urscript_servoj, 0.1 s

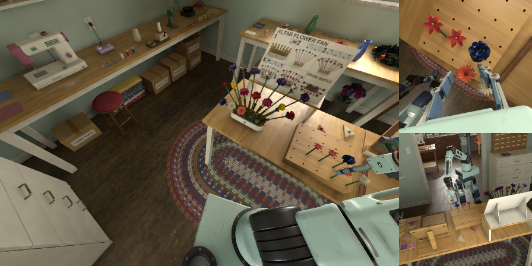R joints 62 51 16 86 -3 46 -78, 423 -404 144, 13 13 -98, 49 -87 -5, 72. Torso joints 441. Base. Camera -12 158 786, 54 18 -82, 32 -95 0
servoj([1.0829, 0.8865, 0.2864, 1.4969, -0.0467, 0.7989, -1.3668])
rq_move(122)
set_torso([0.441])
set_base([0.000, 0.000, 0.0000])

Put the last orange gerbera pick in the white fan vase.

servoj([1.0822, 0.8901, 0.2853, 1.4994, -0.0478, 0.7899, -1.3671])
